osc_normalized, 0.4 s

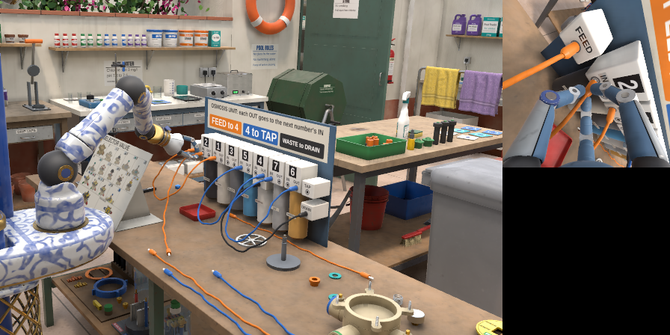R 701 259 207, 88 -1 -48, 23 -87 44, 11, tips 0 -10 147, 14 8 146, -12 7 147. Base. Camera -475 -1553 741, 61 75 -26, 78 -62 4

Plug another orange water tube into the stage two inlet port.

[0.043, -0.010, 0.005, 0.000, 0.000, 0.000, 0.81, 0.000, 0.117, -0.080, -0.164, -0.098, -0.116, 0.178, -0.102, -0.130, -0.001, 0.000, 0.001]
